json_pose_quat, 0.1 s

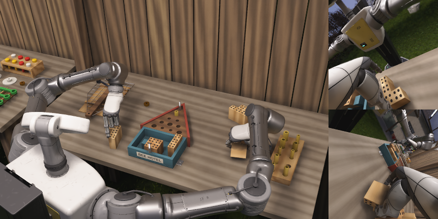R 719 -267 47, 34 17 -92, -44 90 0, 36, tips 13 14 134, 15 85 135, 7 47 75, -11 44 66. L 484 216 90, 0 1 -100, 88 47 0, 70, tips 9 8 134, 16 -110 135, 7 -47 80, -11 -43 71. Base. Camera -431 -839 1188, 62 51 -60, 61 -79 -4
{"right": {"position": [0.719, -0.267, 0.047], "rotation": [0.189, -0.219, 0.956, 0.044], "gripper": 0.036, "thumb": [0.013, 0.014, 0.134], "index": [0.015, 0.085, 0.135], "middle": [0.007, 0.047, 0.075], "ring": [-0.011, 0.044, 0.066]}, "left": {"position": [0.484, 0.216, 0.090], "rotation": [0.002, -0.515, -0.857, -0.002], "gripper": 0.070, "thumb": [0.009, 0.008, 0.134], "index": [0.016, -0.110, 0.135], "middle": [0.007, -0.047, 0.080], "ring": [-0.011, -0.043, 0.071]}, "base": [0.000, 0.000, 0.000]}

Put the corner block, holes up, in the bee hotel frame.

{"right": {"position": [0.719, -0.266, 0.053], "gripper": 0.021, "thumb": [0.016, 0.054, 0.124], "index": [0.020, 0.047, 0.124], "middle": [0.007, 0.047, 0.072], "ring": [-0.011, 0.044, 0.063]}, "left": {"gripper": 0.071}}
